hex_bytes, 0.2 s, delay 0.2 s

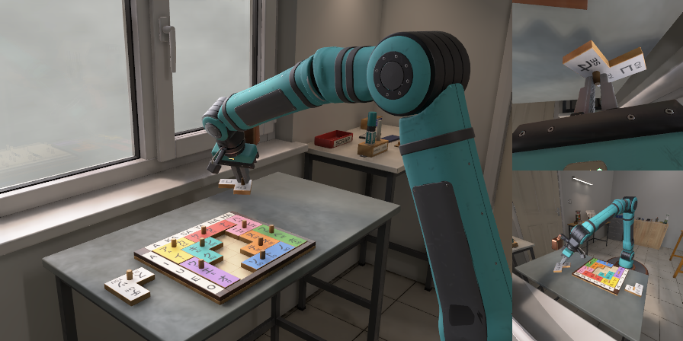R -30 439 1270, 20 84 50, -93 0 37, 10. Camera 534, 0 31 95, 100 -1 0

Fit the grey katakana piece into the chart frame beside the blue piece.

8B97CF76A6FF80266DFFF
